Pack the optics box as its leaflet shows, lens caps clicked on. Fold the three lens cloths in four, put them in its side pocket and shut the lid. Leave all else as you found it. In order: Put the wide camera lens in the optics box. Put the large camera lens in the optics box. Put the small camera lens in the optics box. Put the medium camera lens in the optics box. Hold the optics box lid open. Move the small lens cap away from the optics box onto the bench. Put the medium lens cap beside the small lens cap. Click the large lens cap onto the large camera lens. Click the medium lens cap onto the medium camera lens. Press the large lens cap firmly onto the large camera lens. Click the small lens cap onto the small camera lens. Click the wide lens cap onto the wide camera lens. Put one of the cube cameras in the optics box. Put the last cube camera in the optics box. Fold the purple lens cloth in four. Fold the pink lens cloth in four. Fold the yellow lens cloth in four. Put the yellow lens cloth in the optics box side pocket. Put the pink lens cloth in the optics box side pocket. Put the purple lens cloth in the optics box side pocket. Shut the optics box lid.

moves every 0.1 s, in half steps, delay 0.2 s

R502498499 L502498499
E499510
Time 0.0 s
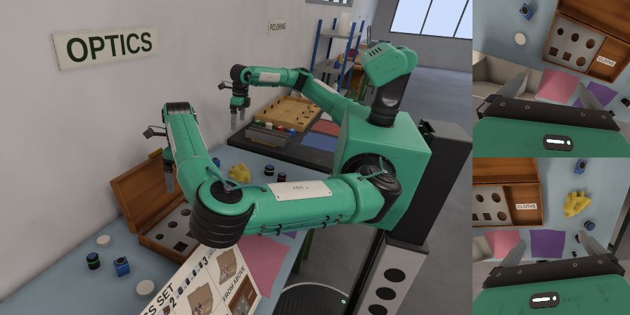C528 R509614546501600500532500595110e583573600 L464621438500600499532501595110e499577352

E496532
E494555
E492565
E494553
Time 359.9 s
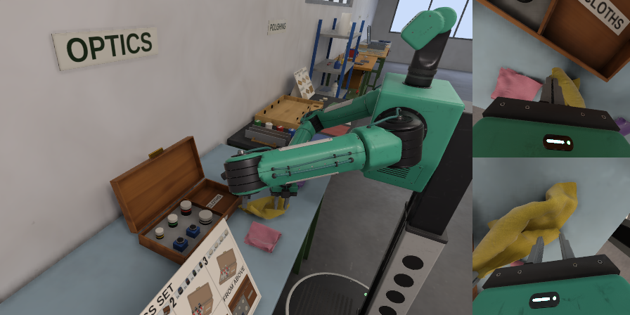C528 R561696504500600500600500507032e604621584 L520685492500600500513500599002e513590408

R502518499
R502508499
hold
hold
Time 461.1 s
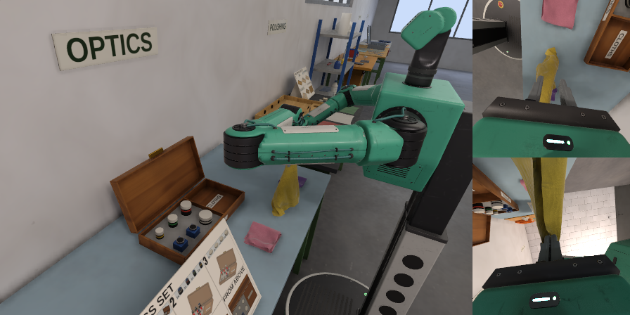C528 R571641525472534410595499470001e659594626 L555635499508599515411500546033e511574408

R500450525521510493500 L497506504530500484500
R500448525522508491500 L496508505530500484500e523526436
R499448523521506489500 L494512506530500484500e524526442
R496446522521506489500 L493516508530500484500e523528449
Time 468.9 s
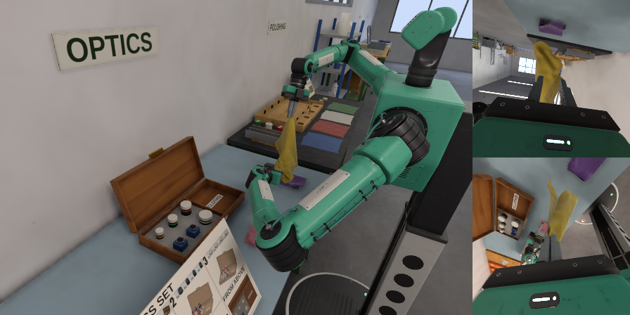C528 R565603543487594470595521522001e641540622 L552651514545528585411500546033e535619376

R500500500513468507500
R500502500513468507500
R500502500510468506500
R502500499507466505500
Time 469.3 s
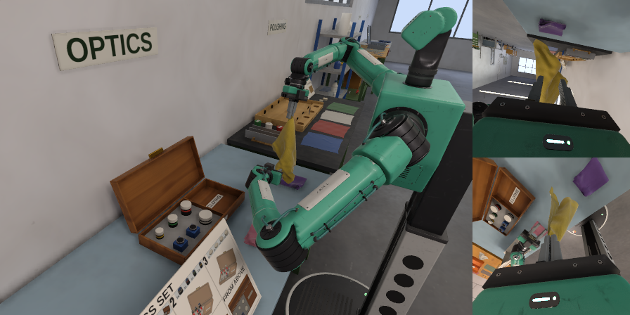C528 R564603544488596476586522546001e638538621 L552651514545528585411500546033e535619376

R502500499508466503500
R500502500508466503500
R500502500509466504500e486498494
R500502500509468504500
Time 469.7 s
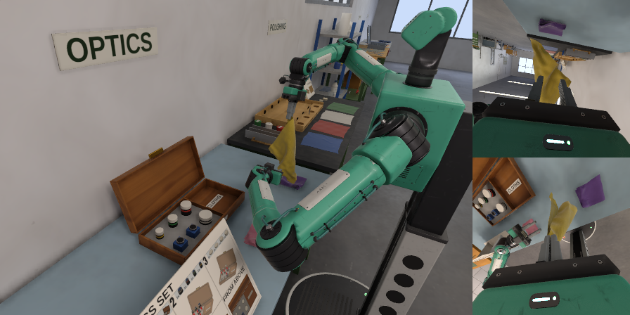C528 R564604544491597479571521568001e636539620 L552651514545528585411500546033e535619376

R502502499509468504500
R502502499507466505500
R500502500506466503500
R500502500508468503500
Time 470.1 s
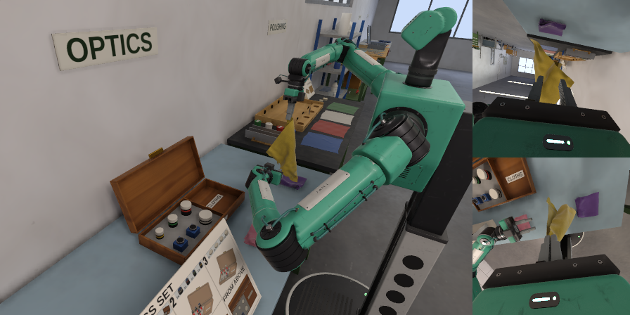C528 R564604544493598483550518585001e633539619 L552651514545528585411500546033e535619376

R502502499509468504500e487496493
R502502499509468504500
R502500499505480502500
hold
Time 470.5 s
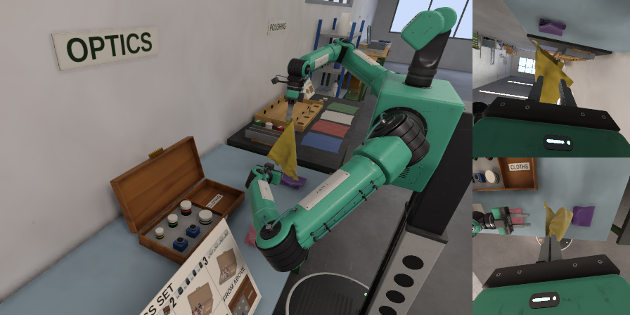C528 R563605544493599487527514595001e631539618 L552651514545528585411500546033e535619376

hold
hold
hold
hold
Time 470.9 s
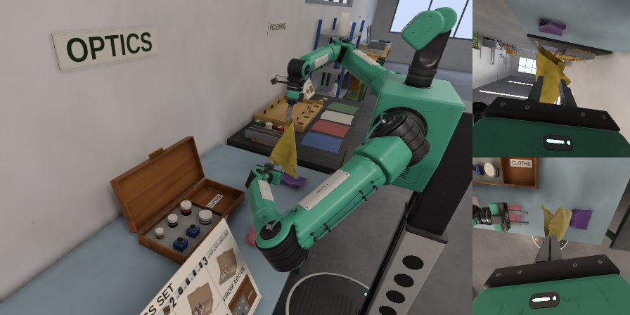C528 R563605544494599488521513597001e630539618 L552651514545528585411500546033e535619376

hold
R504498500
hold
hold
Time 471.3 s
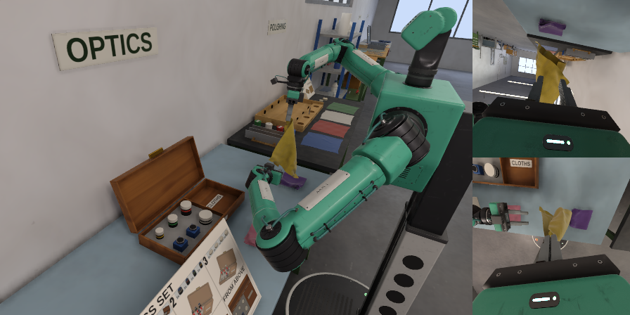C528 R563605544494599488521513597001e630539618 L552651514545528585411500546033e535619376

hold
hold
hold
hold
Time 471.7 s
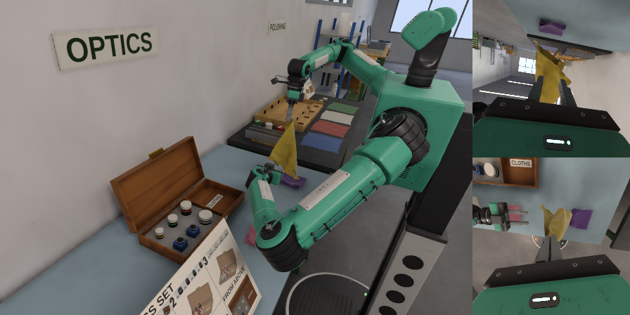C528 R564605544494599488521513597001e630539618 L552651514545528585411500546033e535619376

hold
hold
hold
hold
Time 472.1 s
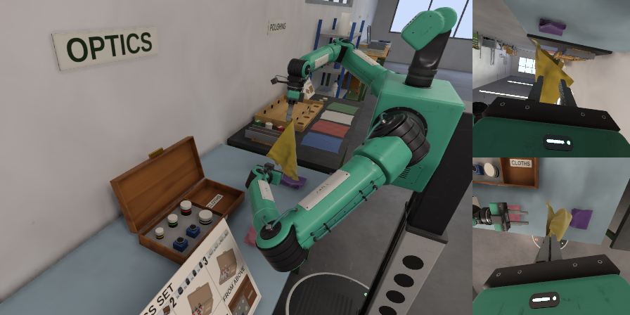C528 R563605544494599488521513597001e630539618 L552651514545528585411500546033e535619376

hold
hold
hold
hold
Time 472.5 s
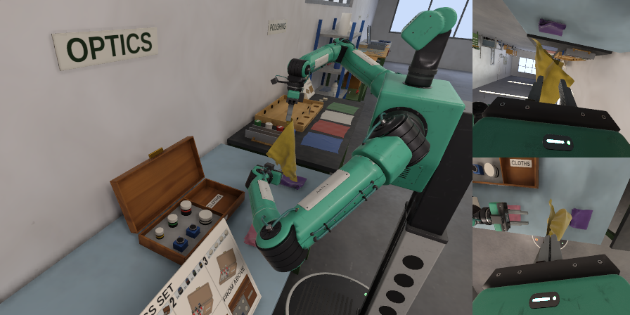C528 R563605544494599488521513597001e630539618 L552651514545528585411500546033e535619376

hold
R502498499500486500500 L488490499496512505500
R502498499500470500500 L475480500492526506500
R503500501500466500500 L471476504490532507500
R503500501500466500500 L472478508490532507500
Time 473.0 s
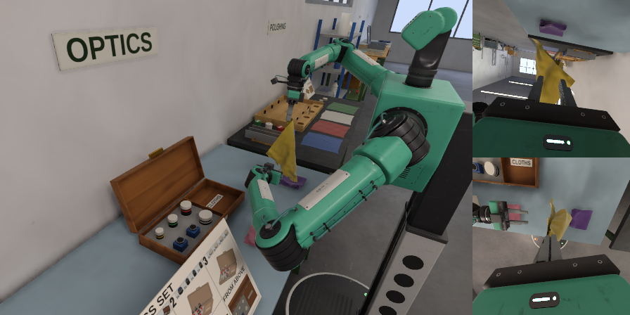C528 R564605544494599488517513598001e630539618 L551650514547529583413500550033e534618377

R502498499500466500500e495504498 L475478513491532509500e461472563
R504498498500466500500 L478478518493532508500
R504498498501466502500 L479478525493532508500
R502500499500466500500 L482478530493532508500
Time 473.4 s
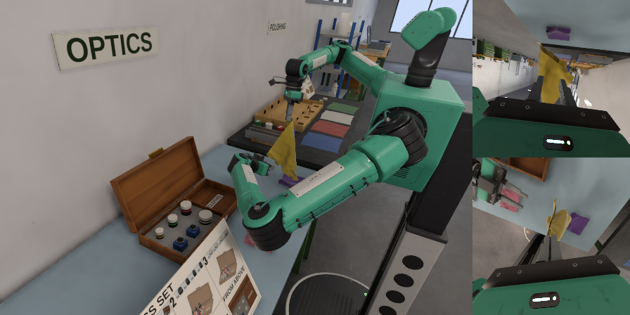C528 R563605544498599486491513599001e629541618 L544646516564538567428500569033e526612388

R502498499500466500500 L483478536493532508500
R502498499500466500500 L487480539495530507500
R503498501500466500500e492504497 L494488523498518505500
R504498498500468500500 L501494506
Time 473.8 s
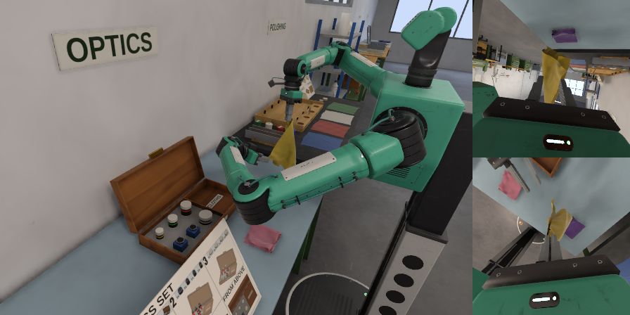C528 R563605544501599486466513593001e627543618 L539641522576545547447500585033e519608406

R504498495501480502500
L503498496
R502498499
hold
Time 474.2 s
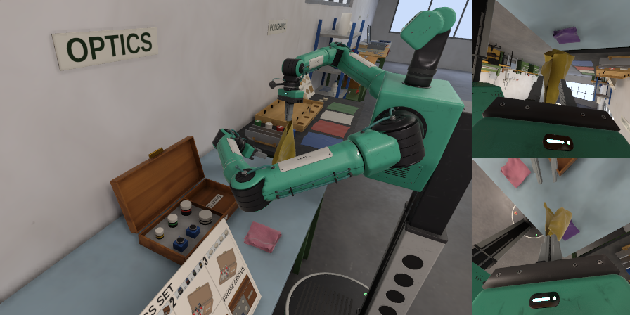C528 R564605544504599487446514583001e626544617 L538640526578547541454500589033e518606413

hold
hold
hold
hold
